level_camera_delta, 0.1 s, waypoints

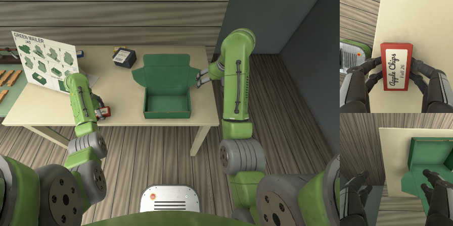R 190 503 461, 0 94 34, -100 1 -4, 117, tips 19 -67 147, 18 67 147, -18 67 147, -18 -67 147. L -397 741 442, 0 100 1, -26 0 97, 51, tips 18 33 146, 18 -34 146, -18 -34 146, -18 33 146. Base. Head 0 59. Camera 1556, 0 86 51, 100 0 0

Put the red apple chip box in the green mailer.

R500500500500500500499t500500500m500500500r500501500 L500500500500500500485t500485497i500522495m500523494r500479495 B500500500 E501500
